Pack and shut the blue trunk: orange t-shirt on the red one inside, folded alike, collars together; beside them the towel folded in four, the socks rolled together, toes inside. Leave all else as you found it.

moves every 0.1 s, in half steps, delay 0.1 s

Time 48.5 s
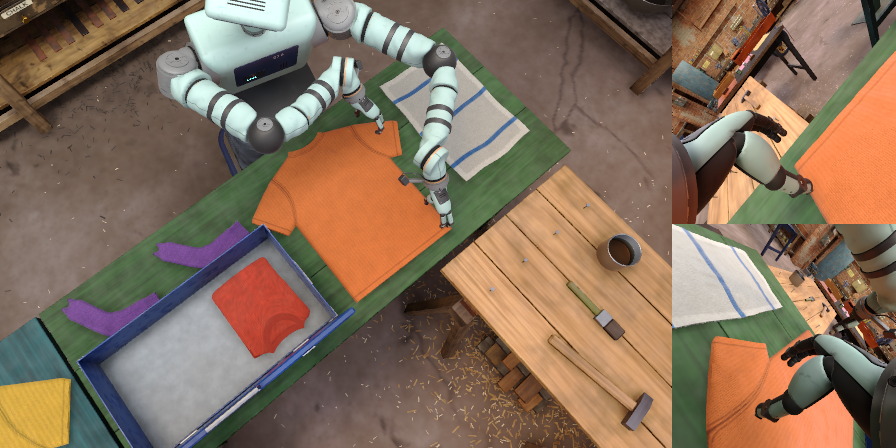C572 R534841439499600500578501437066t512500604i518578605m503578605e463786399 L578840366500600500449500586065t513500604i518421605m504422605e577796460

B488557466
B489551469
B491544473
B492537478
B494528484
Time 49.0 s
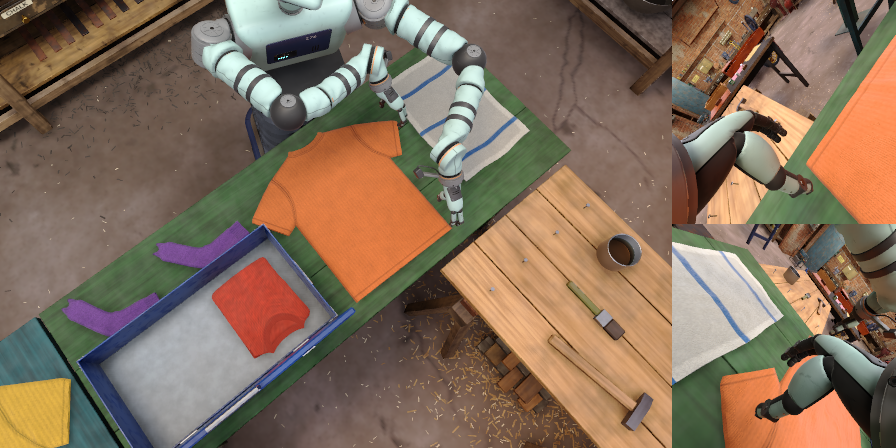C572 R551841445499600500569500428066t512500604i518578605m503578605e476786415 L585840367500600500459500591065t513500604i518421605m504422605e597796460

B496518489
B498508495
hold
hold
hold
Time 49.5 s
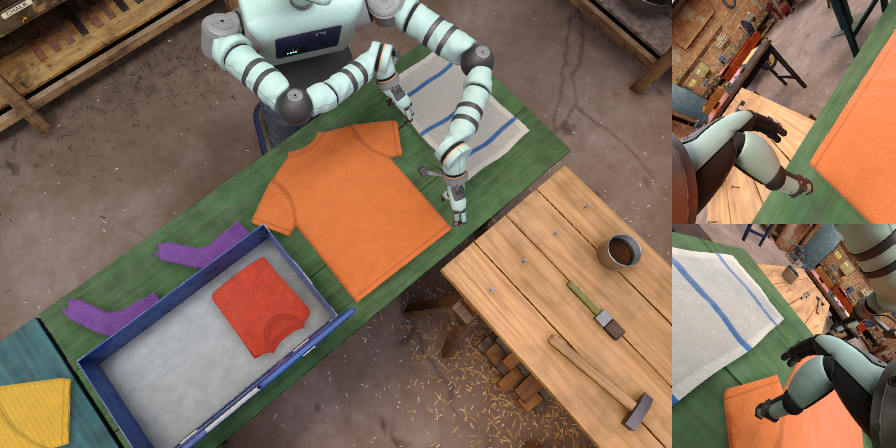C572 R555841446499600500567500426066t512500604i518578605m503578605e480786419 L587840367500600500462500592065t513500604i518421605m504422605e602796460

hold
R500508503 L498506507500498500500
R497518503500498500500 L494516508500494500500
R494522500 L490524506500492500500
R494526500500498500500 L488526507500492500500
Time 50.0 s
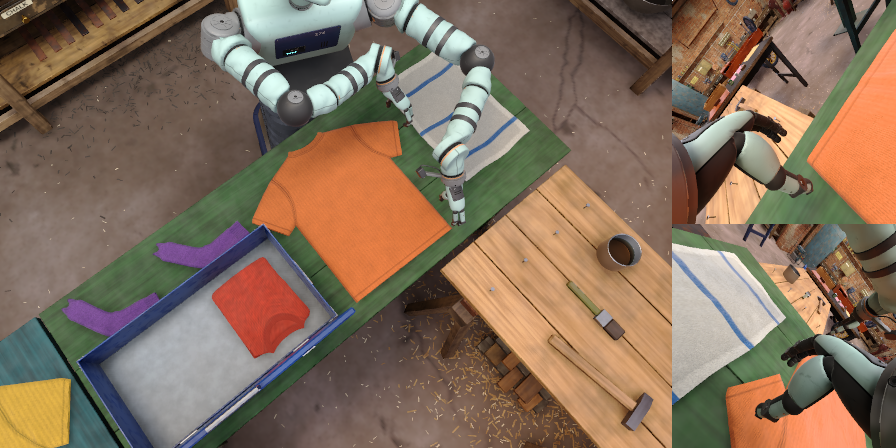C572 R555844446499600500568501427066t512500604i518578605m503578605e480788419 L587843368500600500459500591065t513500604i518421605m504422605e603797460

R496530501500496500500 L489528509500490500500
R497532503499496498500 L492532509500490500500
R497532503 L494534508500490500500
R496532501502498499500 L494534505499490498500
R496534501502496499500 L494534505499490498500
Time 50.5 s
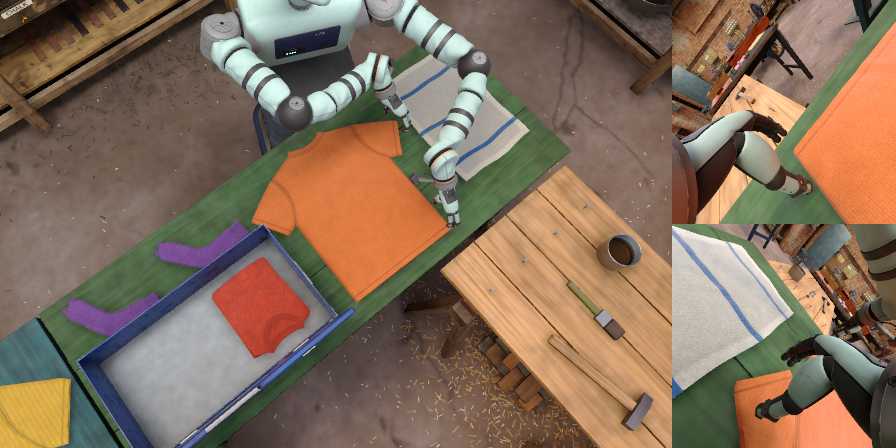C572 R555853446499600500570500428066t512500604i518578605m503578605e480794419 L585852370500600500451500587065t513500604i518421605m504422605e602801460

R497532500 L495534504500492500500
R497530500 L498530501
R497528503 L497528503
R497524503 L497524503
R498518501 L498520501
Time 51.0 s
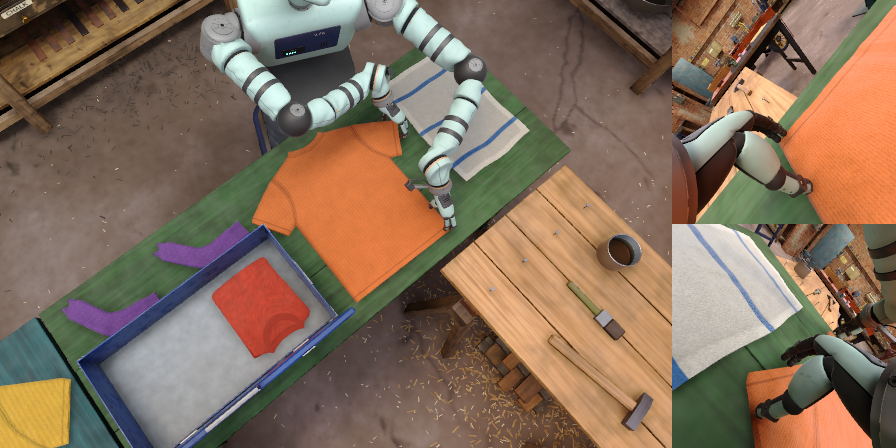C572 R554862446500600500571500430066t512500604i518578605m503578605e479800419 L584862370500600500447500585065t513500604i518421605m504422605e601806459

R498508501 L498510501
hold
hold
R496502501 L496500501
R494506500 L494504500
hold
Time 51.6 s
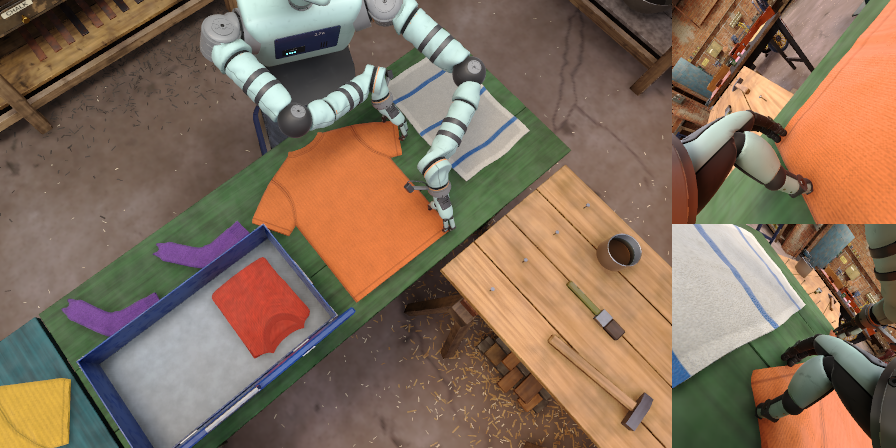C572 R554865446500600500571500429066t512500604i518578605m503579605e479803419 L584865370500600500447500585066t513500604i518421605m504421605e600808459

hold
L498502501
hold
Rm500500501 Lt500501500
hold
Rt500504500i500498500m500496501 Lt500497500i500503500m500503500
Rt500506500i500495500m499494501 Lt500495500i500505500m500505500
R497502500 Lt500495500
Rt500506500i500495500 Lt500494500i500505500m500505500
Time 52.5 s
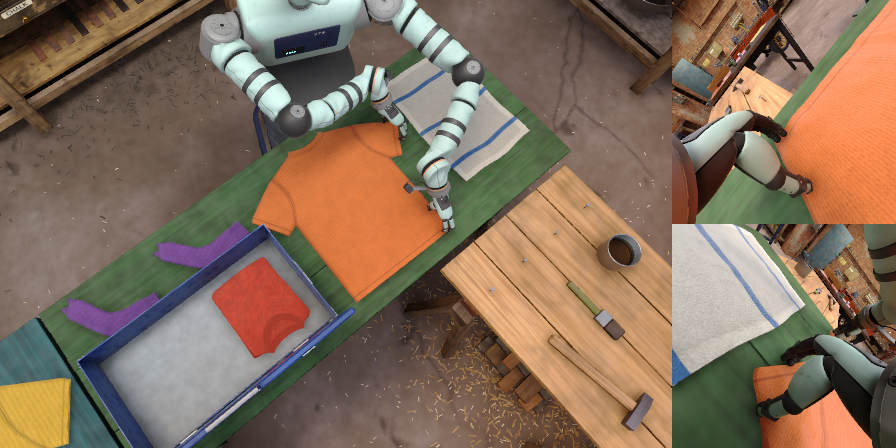C572 R554865446500600499571499430062t513503604i518576605m504578605e479803419 L584865370500600499447501585063t513498604i518423605m503422605e600808459

Rt500506500i500495500m500495500 Lt500494500i500505500m500505500
Ri500495500m500495500 Li500505500m500505500
Rt500505500i500495500m500495500 Lt500495500i500506500m500505500
Rt500505500i500495500m500495500 Lt500495500i500506500m500505500
Ri500495500m500495501 Lt500495500m500504501
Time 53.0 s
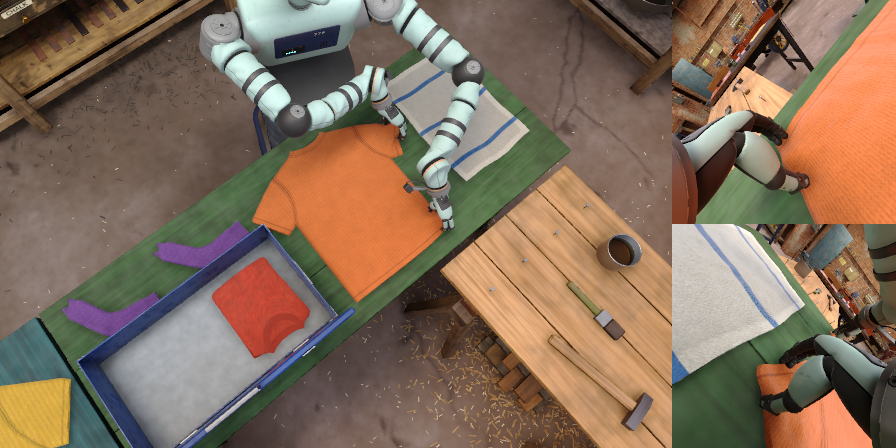C572 R554865446500600499571499430049t513510604i518569605m503574605e479803419 L584865370500600499447501585052t513494604i518428605m503429605e600808459

Rt500504500i500495500m500495501 Lt500495500i500505500m500504501
Rt500504500i500495500m500495501 Lt500495500i500505500m500504500
Ri500495500m500495500 L498502501t500495500i500505500m500505500
Rt500504500i500495500m500495500 Lt500495500i500505500m500505500
Ri500495500m500495500 Li500505500m500504500
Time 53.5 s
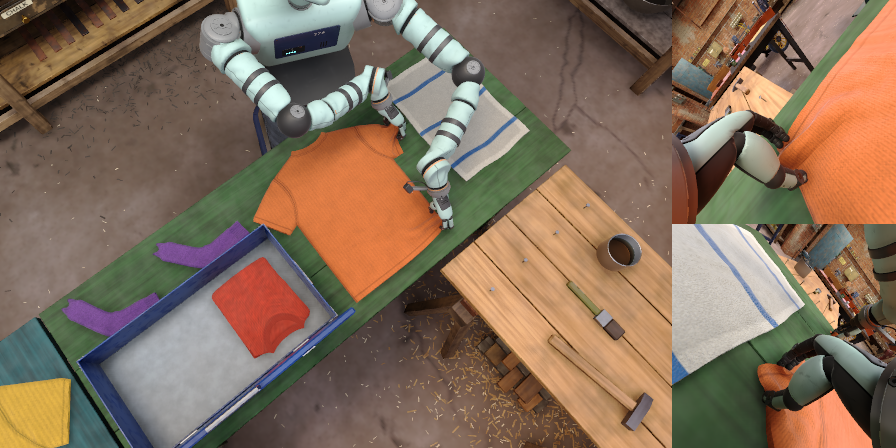C572 R554865446500600499571499429038t513515604i518561605m503570605e479803419 L584865370500600499447501585042t513489604i518434605m504435605e600808459

Rt500504500i500495500 Lt500496500i500505500m500504500
Rt500504500i500495500m500496501 Lt500495500i500505500m500504500
Rt500504500i500494500m500496501 Lm500504500
Rt500504500i500494500m500496501 Lt500495500i500505500m500504500
Rt500504500i500494500m500495500 Lt500495500i500505500m500504500
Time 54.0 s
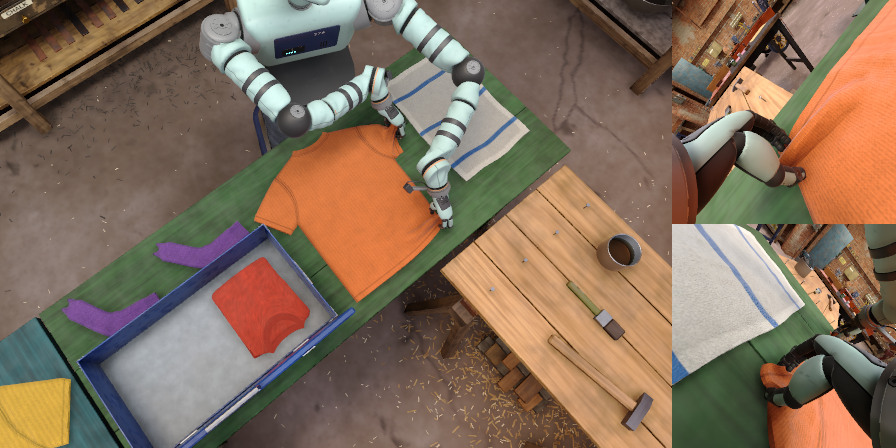C572 R554865446500600499571499429028t513519604i518554606m503566605e479803419 L584865370500600499447500585033t512485605i517439605m504441605e600808459

Rt500504500i500494500m500495500 Lt500495500m500504500
Rt500504500i500494500m500495500 Lt500495500i500505500m500504501
Rt500504500i500494500 Lt500494500i500505500m500504501
Rt500504500i500493499m500496500 Lt500494500i500505500m500504500
Rt500505500i500493498m500496500 Lt500493500i500505500m500505500
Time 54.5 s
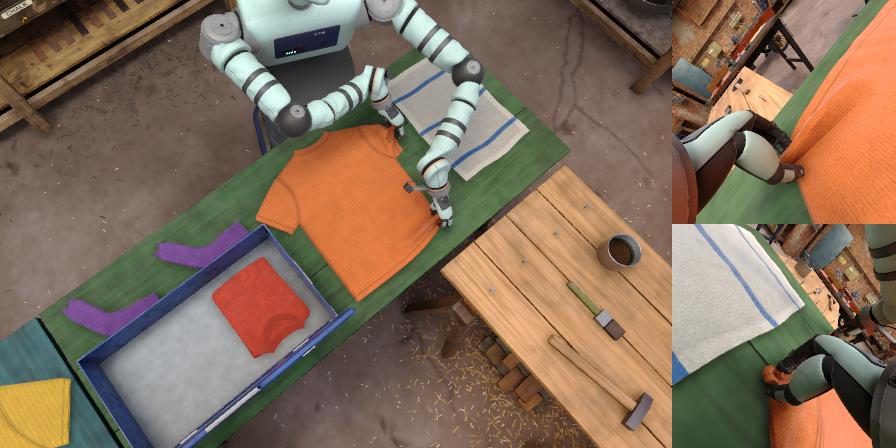C572 R554865446500600499571499429016t513524605i518546606m503561605e479803419 L584865370500600500447500585023t512482605i517445605m504447605e600808459

Rt500505500i500494498m500496501 Lt500493500i500505500m500505500
Rt500505500m500496501 Lt501493499i500505500m500505500
Rt501506500m500495500 Lt501492499i500506500m500505500
Rt501507500m500494500 Lt500492499i500506500m500505500
Rt501502499m500494499 Li500506500m500505500
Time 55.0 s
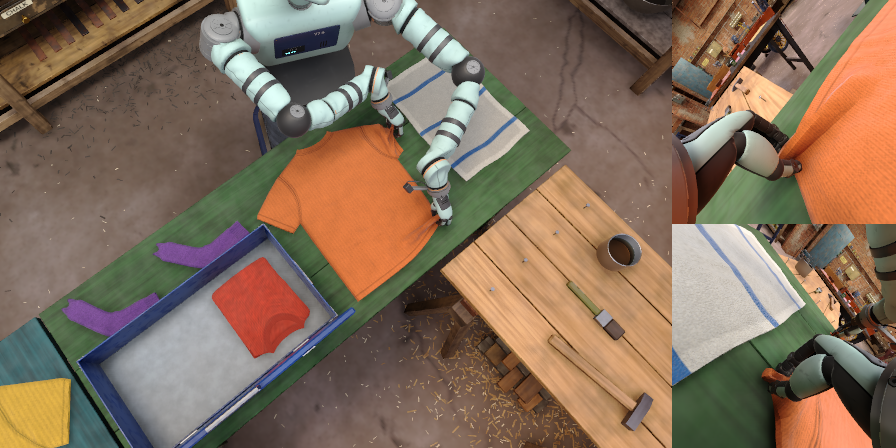C572 R554865446500600500571500429007t512528605i518540605m503556606e479803419 L584865370500600500447500585010t512476605i517451606m504454605e600808459

Rm500494500 Lt500494500i500507499m500505500
Ri500501501m500494500 Lt500495500i500507498m500505500
Rm501495500 Lt500493500i500506498m500505500
Rm501494500 Lt501489497i499507497m500503498
Rm500494500 Lt503474489i498516492m501508495
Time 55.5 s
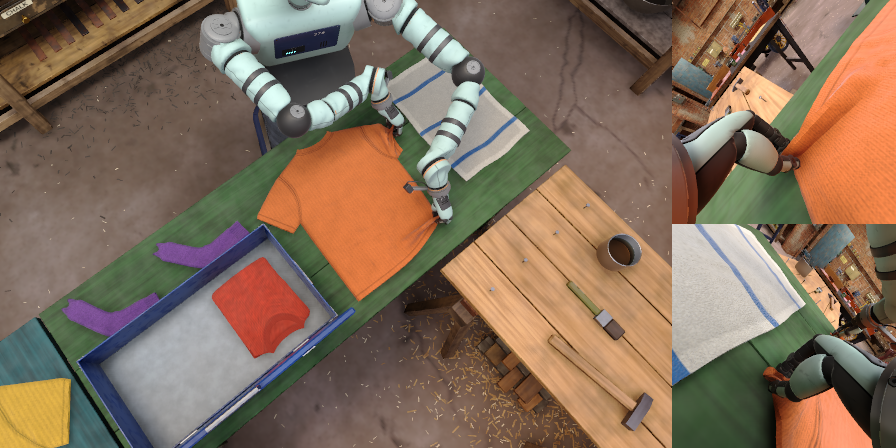C572 R554865446500600500571500429003t512529605i518541605m503548606e479803419 L584865370500600499447500585001t512472606i518457606m504459606e600808459

Rm500494499 Lt505462479i497525486m501513492
Rm500494499 Lt506459476i496527484m501515491
Rm500494499 Li496527484
Rt501509498i499494498m500497499
Rt503523491i498485493m501493496
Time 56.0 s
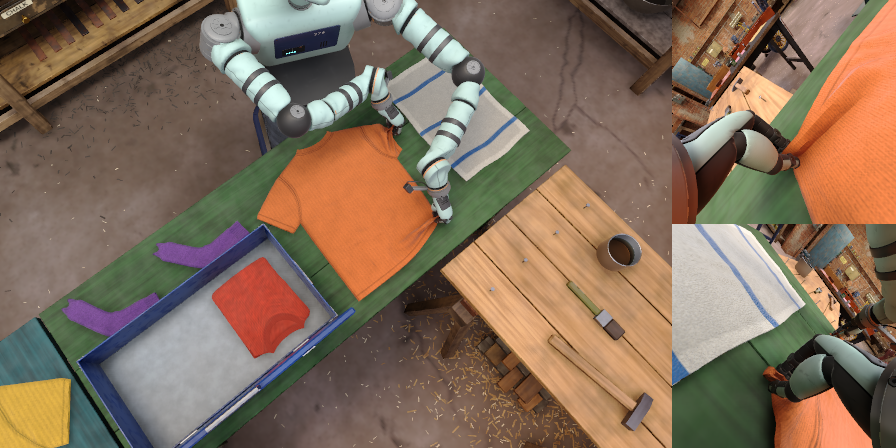C572 R554865446500600500571500429001t512528605i518541605m503542606e479803419 L584865370500600500447500585000t512471605i518459605m503460606e600808459

Rt505535481i496477486m501489492
Rt506537479i496475485m501487492
hold
hold
Rt507536479i496477485
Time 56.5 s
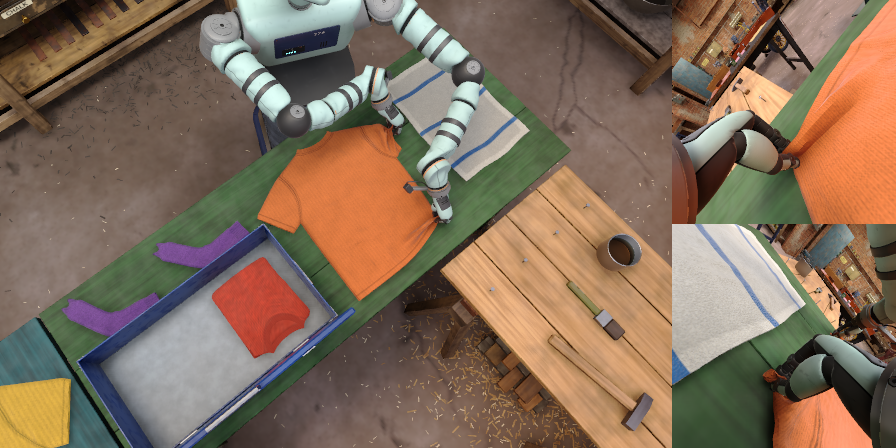C572 R554865446500600500571500430000t511531604i518538604m504541605e479803419 L584865370500600500447500585000t512471605i518459605m503460606e600808459

hold
hold
Rt507536479m501487492
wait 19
R497478500503500497500 L498492501502500499500
R496458498505502493500 L498480501503500497500
R490452498506502492500t507536479 L494472500503500495500
R486454496506502492500 L492470499m502514492
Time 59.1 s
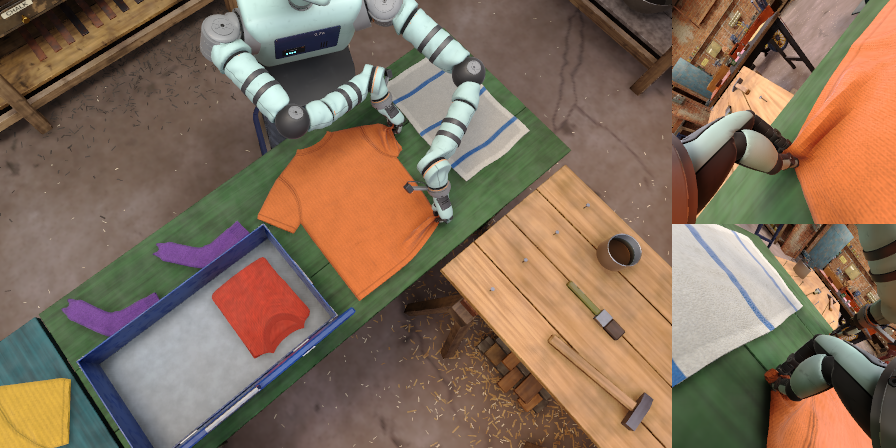C572 R554861445502600502571500429000t511532604i518538604m503541605e478801417 L584863370501600501447499585000t512470605i518459605m503461605e600807458

R482454494506502492500 L489474496502500496500
R479456491506502492500 L489476496503500495500
R477458485506502492500 L488476495503500495500
R473462483506502492500 L486478493503500497500
R469462482506502492500 L485478492503500497500
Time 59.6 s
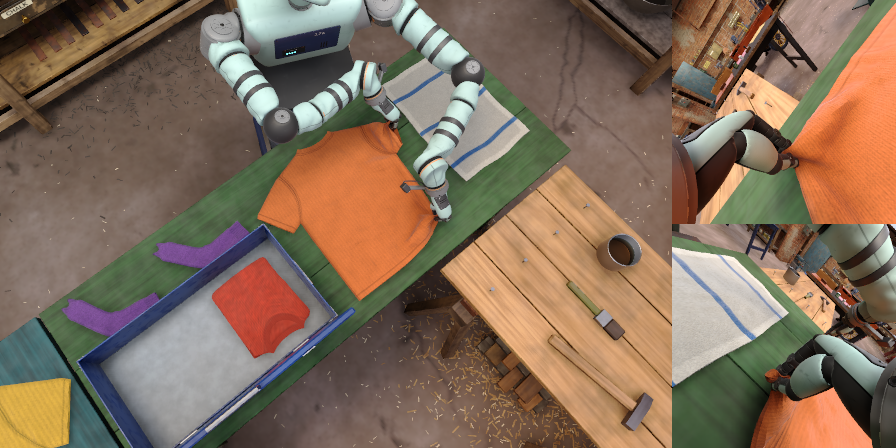C572 R550849443510599508569499428000t511532604i518537604m503541605e470796411 L582857369505600504447500585000t512470605i518459605m503461605e598804455

R466464481505502493500 L482478491503500495500
R465468480505502493500 L481482490503500495500
R462472477506502492500 L481482490502500496500
R461474475508502494500 L481484490502500496500
R458476475508504494500 L480486488503500495500e475490477
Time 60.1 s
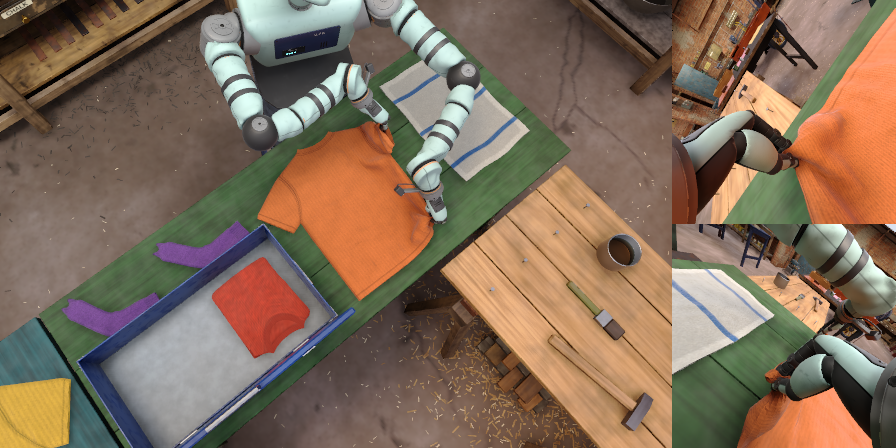C572 R541841437518597513568497427000t510532604i518537604m503541605e457793404 L578852366509599507447499585000t512470605i518459605m503461605e594802451

R457478473506504492500 L477486488503500495500
R456484472506502492500 L477486488502500496500
R454488470506502492500 L477492488502500496500
R456490472506502495500 L478492487502500496500
R456494472506502495500 L478494487503500495500
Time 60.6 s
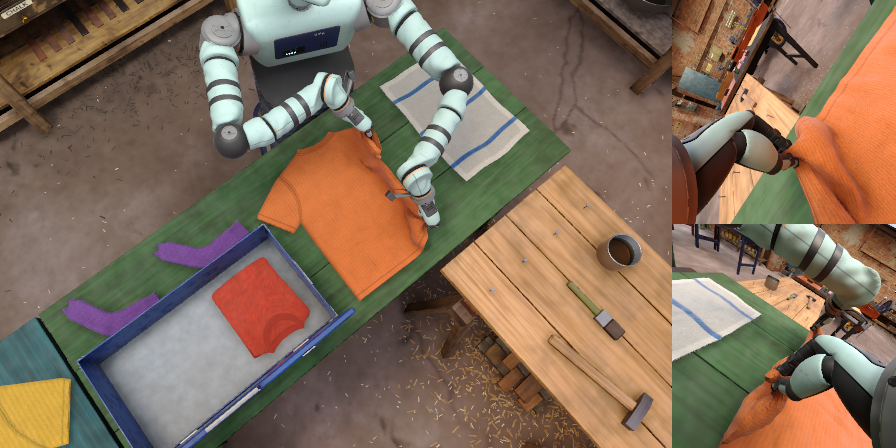C572 R530836429526595519566497425000t510532604i518537604m503541605e439794400 L572850362513599509447499585000t512470605i518459605m503461605e588800445

R454498473506502492500 L478496490
R454502473506502492500 L478498490502500496500
R456504472506502492500 L480498488503500495500
R458510472508502494500 L480502488
R460514474508502494500 L480504488502500496500
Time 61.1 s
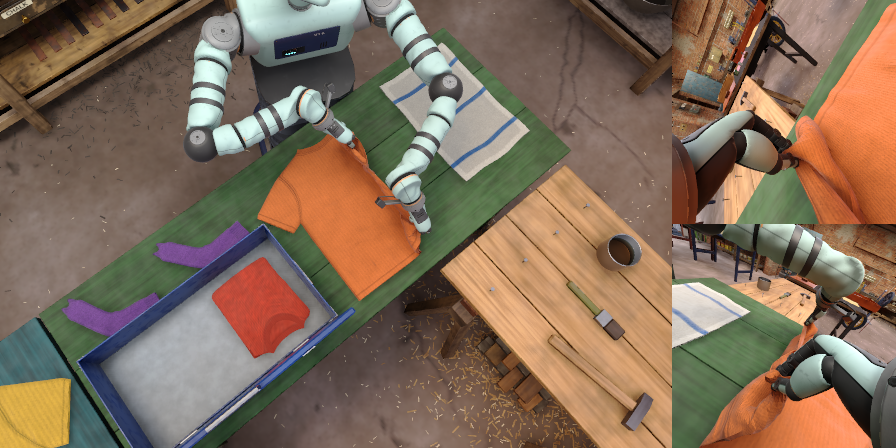C572 R517836421533591524564497424000t510532604i518537604m503541605e419799400 L567850358517598513447498585000t512470605i518459605m503461605e580800440

R461518475506502492500 L481506490503500495500
R465518480505502493500 L482506491
R480510488503502497500 L489502496500500497500
hold
hold
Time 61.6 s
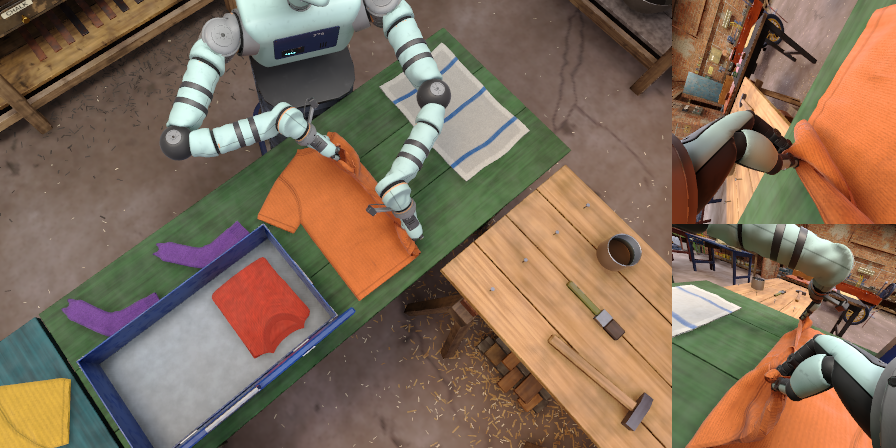C572 R508840415538588529563498422000t510532604i518537604m503541605e404804404 L562852355520597515447498584000t512470605i518459605m503461605e573801437

R501498504500500500500
hold
hold
hold
L503498503
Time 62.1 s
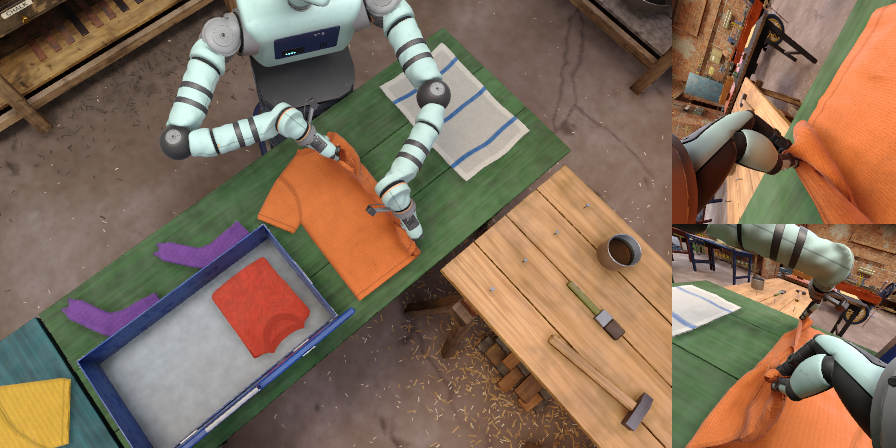C572 R508841415538588529563498422000t510532604i518537604m503541605e404804404 L562852355520597515447498585000t512470605i518459605m503461605e573801437

hold
R503498503
hold
hold
hold
R496498501505500496500 L498496501503504495500
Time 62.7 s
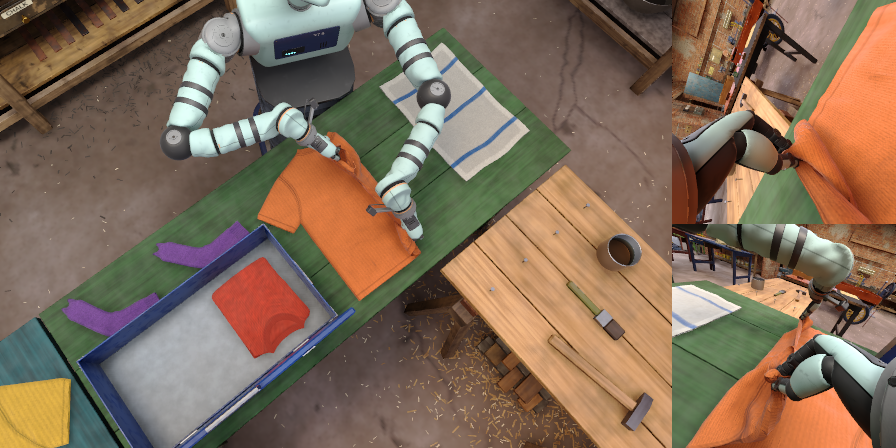C572 R509841415538588529563498422000t510532604i518537604m503541605e404804404 L563852355520597515447498585000t512470605i518459605m503461605e573801437

R493502498508500491500 L496496501505506488500
R492504496508500488500 L494498502506508485500
R492504496510502487500 L494498502506510482500
R492504496513502487500 L496498501506512479500
R491506495511500485500 L493500501508512478500
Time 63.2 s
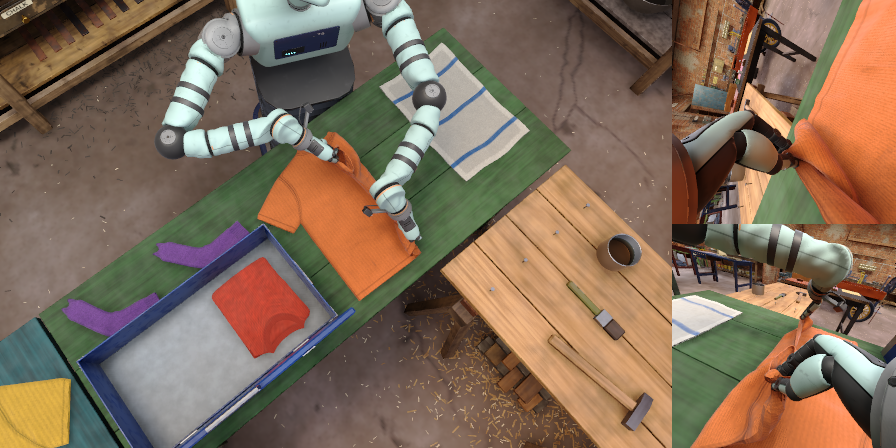C572 R507842414546582535563498422000t510532604i518536603m503542605e399808407 L562852355532593517452500588000t512470605i518459605m503461605e569801435

R491508495513500484500 L493500501509512477500
R488508495516502482500 L491498502509514474500
R488508495516502482500i496479486 L493498501511516473500
R488508495516500482500 L493500501511516473500
R489510493516500479500 L494502502510516471500
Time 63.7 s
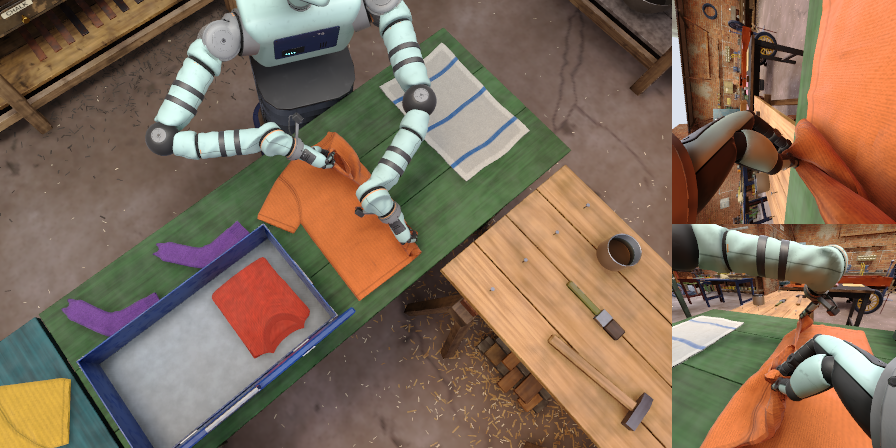C572 R505844412558568544562499421000t510532604i517536603m503542605e391813412 L561852354555581520464502593000t512470605i518460605m503461605e562802433

R491510495516502479500 L494502502510516471500
R489510496516502482500 L491500502511516473500
R489510496516500482500 L494500502511514473500
R493510498516500482500e504456486 L494500502509514474500e473506496
R492508496516500482500e523418468 L495502504509516474500
